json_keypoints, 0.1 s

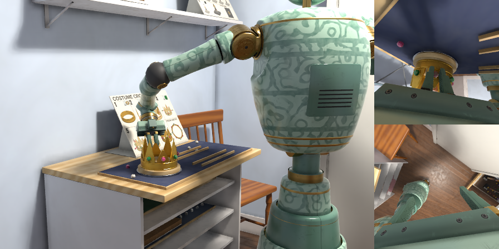R 350 -447 370, 0 0 -100, 0 -100 0, 110. L 238 528 79, -65 -6 -76, 9 -100 0, 14. Base. Camera -1295 725 438, 96 -21 -17, -21 -98 0
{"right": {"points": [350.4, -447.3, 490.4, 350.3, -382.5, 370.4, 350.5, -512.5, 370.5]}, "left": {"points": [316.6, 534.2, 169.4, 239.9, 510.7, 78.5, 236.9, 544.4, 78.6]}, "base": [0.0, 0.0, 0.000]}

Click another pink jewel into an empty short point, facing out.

{"right": {"points": [351.2, -447.4, 490.2, 351.1, -382.5, 370.1, 351.3, -512.5, 370.3]}, "left": {"points": [320.9, 534.1, 169.0, 243.9, 517.6, 77.9, 242.1, 537.5, 77.9]}, "base": [0.1, 0.0, 0.000]}
